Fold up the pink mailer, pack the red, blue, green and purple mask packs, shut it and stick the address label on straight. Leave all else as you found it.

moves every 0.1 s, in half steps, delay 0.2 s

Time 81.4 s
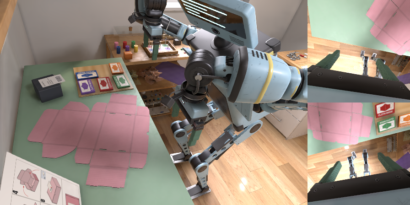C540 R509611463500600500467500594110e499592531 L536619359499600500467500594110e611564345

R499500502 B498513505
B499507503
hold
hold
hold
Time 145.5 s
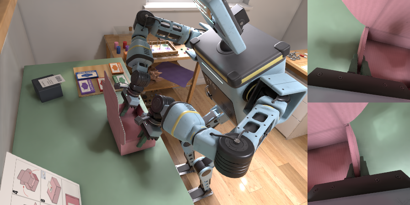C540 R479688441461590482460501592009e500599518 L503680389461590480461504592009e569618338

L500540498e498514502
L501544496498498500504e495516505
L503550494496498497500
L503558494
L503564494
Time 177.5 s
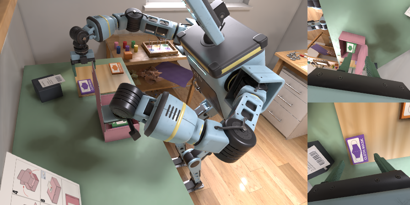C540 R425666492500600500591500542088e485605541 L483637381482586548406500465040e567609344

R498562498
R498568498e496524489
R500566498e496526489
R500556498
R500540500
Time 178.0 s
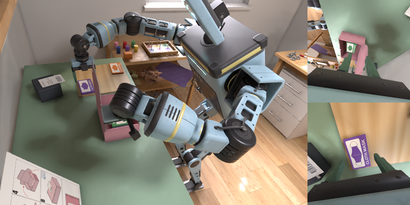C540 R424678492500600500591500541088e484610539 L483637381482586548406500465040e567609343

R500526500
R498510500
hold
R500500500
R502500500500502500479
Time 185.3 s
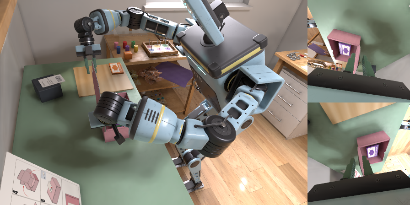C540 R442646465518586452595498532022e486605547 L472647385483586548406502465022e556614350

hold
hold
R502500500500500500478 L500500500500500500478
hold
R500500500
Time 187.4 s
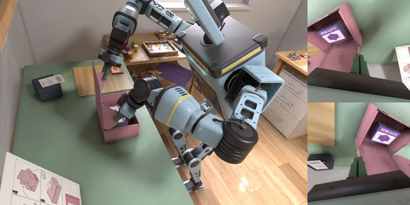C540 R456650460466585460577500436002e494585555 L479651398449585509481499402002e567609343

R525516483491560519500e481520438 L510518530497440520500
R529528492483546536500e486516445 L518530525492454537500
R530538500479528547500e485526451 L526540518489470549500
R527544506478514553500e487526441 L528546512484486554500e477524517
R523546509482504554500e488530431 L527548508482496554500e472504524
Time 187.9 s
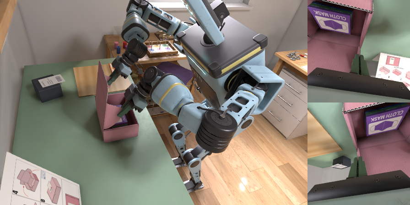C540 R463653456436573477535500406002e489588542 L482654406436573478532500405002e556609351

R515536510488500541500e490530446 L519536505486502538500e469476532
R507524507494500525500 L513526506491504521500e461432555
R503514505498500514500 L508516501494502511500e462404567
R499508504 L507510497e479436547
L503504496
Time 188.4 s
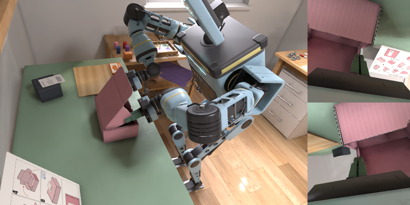C540 R469662457413539470532498405002e486596528 L487663408413538468535502406002e548606360

R498502502502502500500
hold
L502504498502498498500
hold
hold
L500500500500500500500
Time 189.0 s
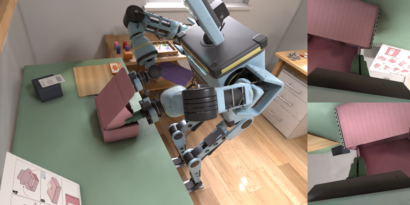C540 R470663458411534468533499406002e486597527 L488664408411533468534501406002e545597366

hold
hold
hold
L500500500502500500518
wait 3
L504500501501500496500
L521500505504500484500
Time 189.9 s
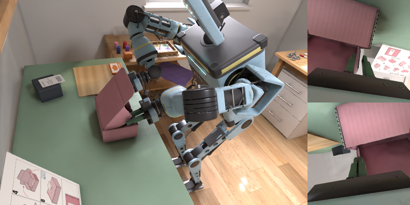C540 R469663458411534469532499405002e486597527 L488664408411533468534501406020e545598366

L539500510508502473500
L545500513511502469500e524470485
L541500512511500469500e524464485
L530500504511500467500e529470484
L524500491514500464504e544478466
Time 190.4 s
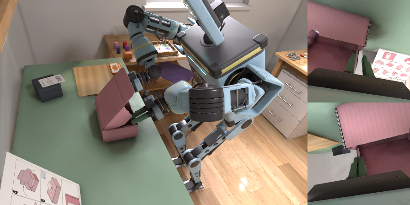C540 R469663458411534469533499405002e486597527 L494664410416546470533500406020e549593363

L522496459514500464500e570498436
L526486437509504465516e590508423
L518454446497522463500e591480443
L507424467483540463522e572450478
L497412481479550465500e553446496
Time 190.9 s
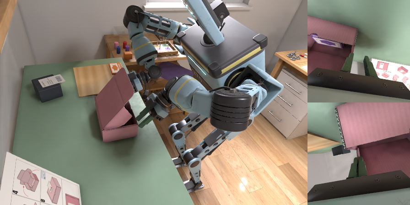C540 R469663458411534469532499405002e486597527 L502663403438575478533499406039e564590351

L492416489481554467500e529478496
L489420494480556469500e505508493
L484420500481562467500e478526499
L474418508481570467506e457520514
L461424529483574467500
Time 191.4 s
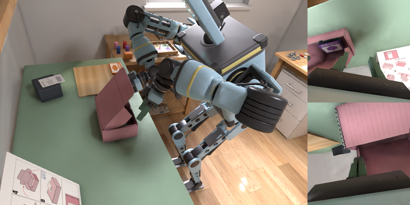C540 R469663458411534469532499405002e486597527 L502641397457589487486479403061e576582347

L448436549484576469500
L437456571486576472500
L431478585490570474500
L435512585492554483500
L444544579495536491500
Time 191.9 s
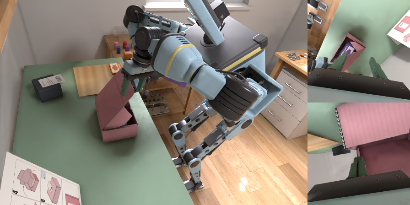C540 R469663458411534469532499405002e486597527 L491623407479598494424480439067e559582359

L461548557498522498500
L477536533500510500500
L490518513
L495506503500500502500
hold
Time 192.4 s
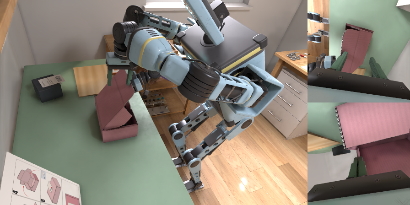C540 R469663458411534469532499405002e486597527 L478630425488599496407487466067e542586377

hold
L511514506500500500500
L523528511e503500492
L521538511
L513542508500500498504
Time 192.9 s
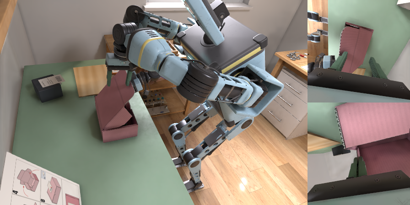C540 R469663458411534469532499405002e486597527 L479631426487599495407486467066e542587377

L505550505503500490500
L498556502507500483500
L488554498509500477500
R500502500500500498500 L481552495510500473500
R500502498 L477548492510500471500
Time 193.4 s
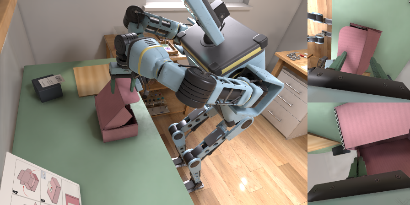C540 R469663458411534469532499405002e486598527 L482642428494600498406494467071e541591376

L477542492510500471500
L479532495510498473500
R502502498500498498518 L482524495509498479500
L488518498506500489500
hold
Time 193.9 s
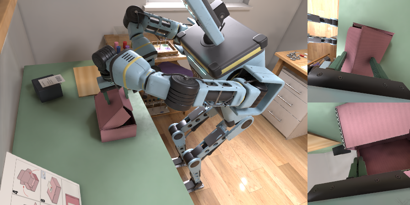C540 R469663458411534470531499405002e486598527 L478652426522597507408523468071e533602385

hold
R500500500500500498500
R515500506504498486500
R531502511510498475500
R538502514510498471500e507472523
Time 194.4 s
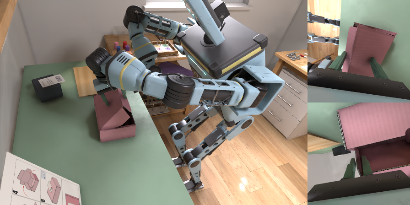C540 R470663458411535470532499405020e486598527 L477653426527596509409528469071e532604388

R536502514511498469500e508470526
R526502514511500465500e509472534
R513502520514500464504
R495498544514500464500
R482494564511500467500e514504609 L498510500500498498500
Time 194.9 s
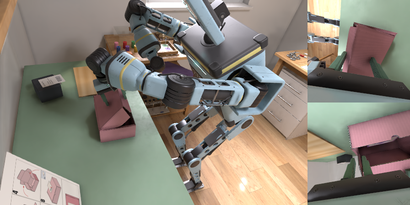C540 R478664462424559473533500406020e488591534 L477653426526596509409528469071e532604388

R485494546505500479500e510514580
R493500517e503510531
hold
hold
hold
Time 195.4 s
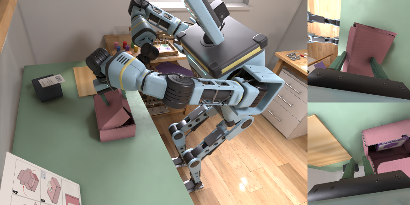C540 R477662472440577478533499406024e491590552 L476653426527596509409528468071e532604388

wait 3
R496502501
hold
R496502499
hold
hold
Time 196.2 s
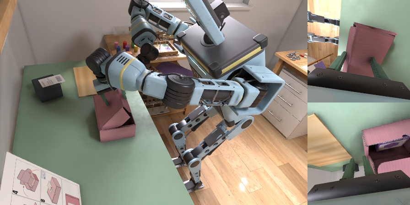C540 R476663472439577479533500406024e491591553 L476654426526596509409528468071e532604388

R490498511508492501504 L496514499499502506500
R480496523516480502500e509506538 L494520499496504514500
R467492542524466504500e516520567 L500524500493502521500
R457490556533456507500e522526582 L508526503490500525500
R452488564537452508500e528528583 L512526504492500525500
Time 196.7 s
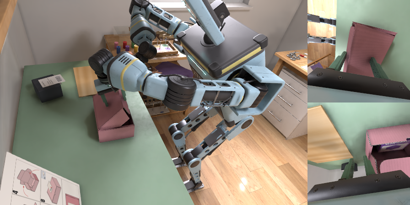C540 R473662475441578479542508410028e491591556 L476655426520598507407521469071e532604386

R452488564539450508500e531524575 L512526504492500525500
R447490559539450510500e529524565 L510528501492500525500
R439492554536450514497e527524553 L510528501492500525500
R427500544534450517500 L508526501493500521500
R416506532531450523500 L508522501493500517500
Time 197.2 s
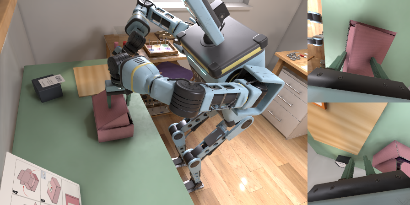C540 R460659492443580480574539445028e499598576 L479662427495600498405495469071e537602376

R405514514524452530500 L506520501496500514500e507492491
R397522499519454533500 L504518501497500510500
R395524488515456535500e484516483 L504516501497500506500
R393526484511458536500e481518479 L502514500499500504500
R393526482511458536500e479532479 L502514500500500502500
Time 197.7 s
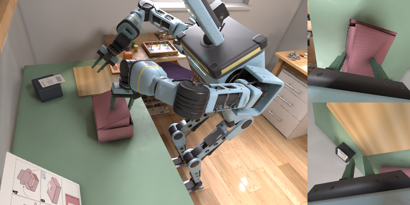C540 R435662497435570472575566491025e501603581 L480666428480598493407479470072e540600373

R397528483511458536500e476542474 L502512498
R404526482509460534500e478544468 L502510498
R416522481508464529500e478546468
R439514487505474523500e484536473
R463510492504484515500e489522480
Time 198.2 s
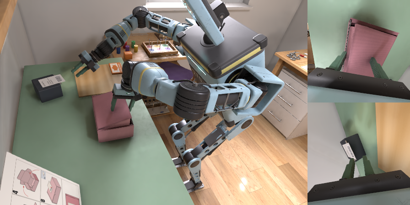C540 R408669492430552452548585523025e495611574 L481668428477597493408476470071e540600372

R483500493
R497504495
hold
hold
hold
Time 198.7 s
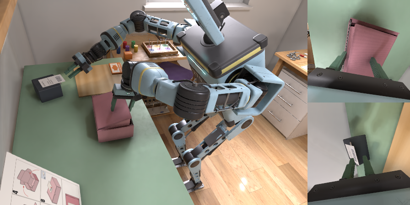C540 R401670491430547446537588529025e492616570 L481668428478597493408476470071e540600372

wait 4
L508500503504500484500
L515496506508500473514
L521498509508500477500
L521502507506500485529
L517506507503500490500
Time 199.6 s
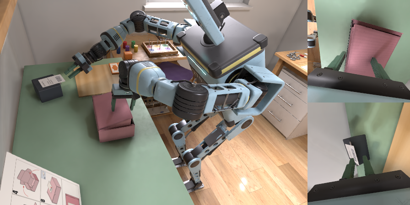C540 R401670491430547446537588529025e492616570 L483668429489599496406488469083e539601373

L508510501503500494508
L504518501
L502522500
L502522500
L500518500500500498500
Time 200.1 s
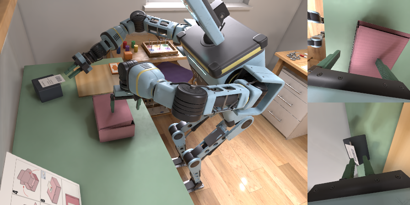C540 R401670491430547446537588529025e492616570 L486670430494600499405494469107e539603373

L500516500
L500512500
hold
hold
R488502488
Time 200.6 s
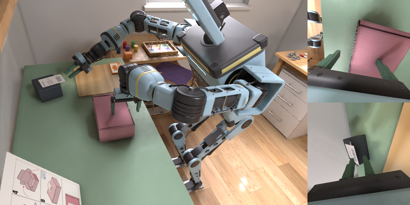C540 R401670491430547446537588529025e492616570 L486673430494600498405494469107e539605373

R475504478
R468504471
R466502473
R473500480
R482498487
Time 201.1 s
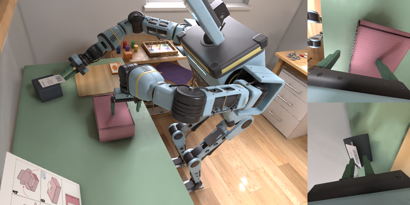C540 R397671487430547446537588529025e489616564 L486673430494600498405494469107e539604373

R491488495
R498478498
R500482500
hold
hold
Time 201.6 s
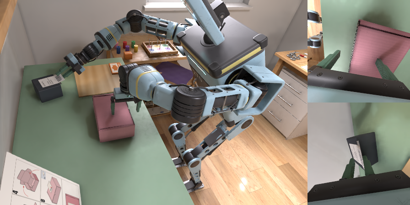C540 R393668484430547446537588529025e487612557 L486673430494600498405494469107e539604373

R498500500500500500475
hold
hold
R500502500
hold
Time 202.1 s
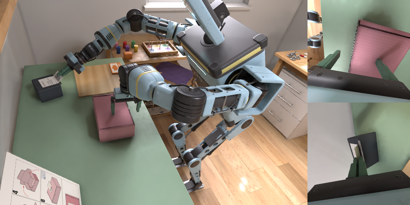C540 R393667484430547446537588529004e487611557 L486673430494600498405494469107e539604373

R498494498
R500482498
R500468498
R498458500
R498458500
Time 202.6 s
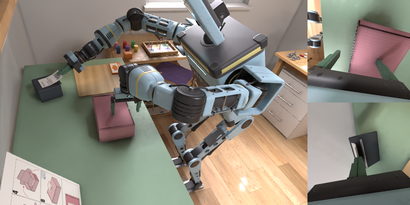C540 R393665484430547446537588529000e487609557 L486673430494600498405494469107e539604373

R498468500
R500484500
hold
hold
R498500500
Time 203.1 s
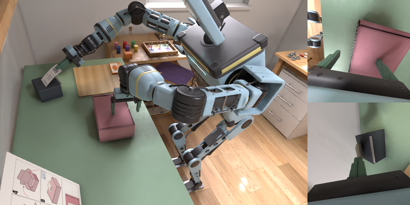C540 R393656484430547446537588529000e488600555 L486673430494600498405494469107e539605373

R500498498
R507484491 L500500500
R521468483e508472503 L500492500
R556464480501506496500e516486539 L498478498
R591466483503512492500e522516572 L497464495
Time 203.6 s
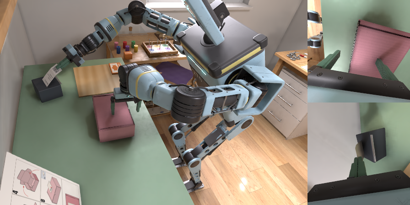C540 R394654483430547446537588529000e489599555 L486673430494600498405494469107e539604373

R610476494506518489500 L491462491
R617486499508520489500 L488466486500500500460
R619494500508520489500 L481474477500500498460
R621498500506520489500e513486518 L478482472500500498460
R619498500506520489500e509478505 L476488474500500498460
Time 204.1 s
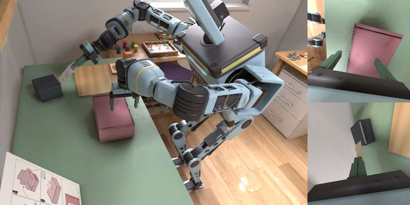C540 R420647480427555458548584526000e494599569 L484664427495600499405495469092e540601373

R620498496506520489500e503474492 L474490474500500498460
R613502474505516491500e490472460 L474490472500500498460
R599504448505514495500e476468428 L474492472500498498460
R577508420502508500500e469474396 L474494472
R558512399499504504500 L472494472500500498500
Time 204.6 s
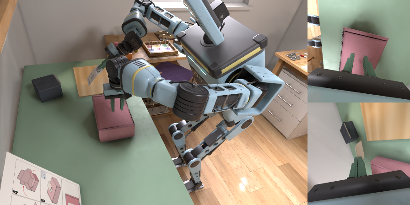C540 R451647477426562473558579521000e496593568 L477660420497600499405497469020e539601373

R547512390499502506500 L472492472
R543510387499500506500e484498366 L474492474500500498500
R542508395499498506500e494502380 L476494474
R538506409497498506500e502508395 L479494477
R526506433497500504500e505506424 L484496483500500500500
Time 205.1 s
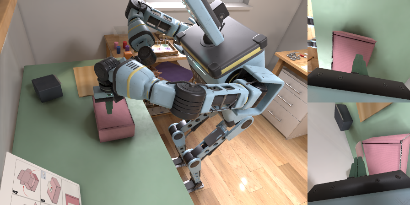C540 R466649449423559475555581519000e488590536 L470659412500600500405500468000e538602375

R516504460 L489498490
R507502483500500502500
L498498500
R500500500
R500500500
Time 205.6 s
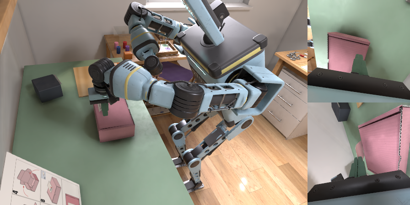C540 R471650436421556474553583518000e489591519 L467658409500600500405500469000e537603377

R500502500 L500500502
R508512501 L497504510
R516526502500498500500 L493506521
R519540505 L489508531
R519548507 L486510536500498500500
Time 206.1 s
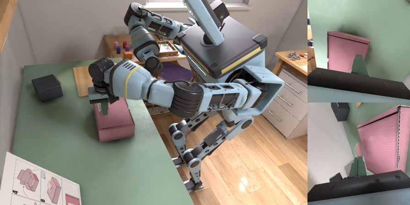C540 R472652437421556474553583518000e489592518 L466658410500600500405500469000e537603377

R517552507 L486510540
R518552505 L486510538
R514540504 L490508529
R508524503 L493508521
R504512503 L489512533
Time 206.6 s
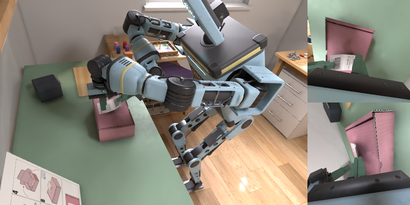C540 R477665438422556473553583518000e488599515 L463661420500600500405500468000e533605386

L484522550
L482532552
L486538540500500500500
L493532521
L497524506
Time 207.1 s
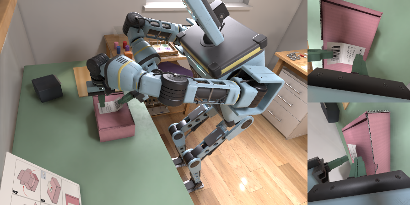C540 R478667438422556473553583518000e487602514 L460665430500600500405500468000e529608396

L500518500
R500500498500500500512 L500514500
hold
hold
R502500500
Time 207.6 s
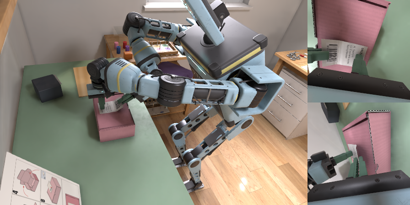C540 R478667438421556474553583518011e487602514 L459671432500600500405500468000e528612399

R504498501
R510492503
R517486507500500500504e505484497
R526476516
R530468527
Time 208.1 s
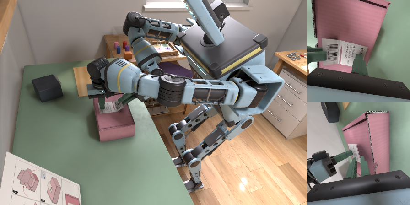C540 R479666439422556473553583518012e487601514 L459671433500600500405500468000e528612399

R523464538
R509464546503500496540 L500504500
R486472567511496483540 L504494501
R465478588519490468540e505462642 L512484504
R455478598524486461500 L534484513
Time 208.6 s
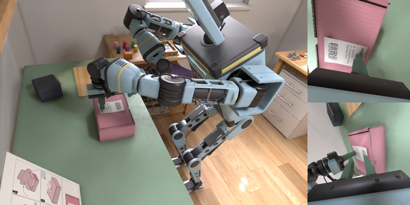C540 R485657448423558474555581520037e488595520 L459671433500600500405500468000e528612399

R457478599524486459500 L558494521
R457476597525486457500 L549506513e509486465
R459476595525486457500 L523514506e504492486
R462476591522486461500 L506516503e503504494
R465480582519486466500 L502514502e500510498
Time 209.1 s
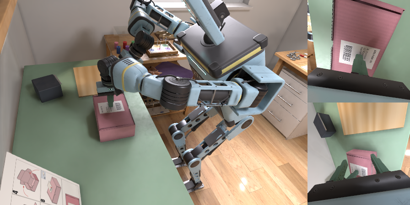C540 R473651475452586482575550543070e493588557 L468670436499600500405499468000e530608391

R475484559514490476500e507524533 L500506500
R486492536511494483500e500522516 L502504500
R491498519 L506490501
R497498506 L514476504
L533472511
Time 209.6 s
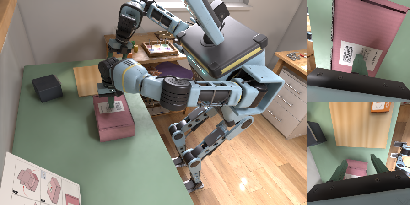C540 R466647491476597491580525555070e497592571 L469671436500600500405500468000e531608390

L552484516
L541508512
L518526505
L504530503
L500520502
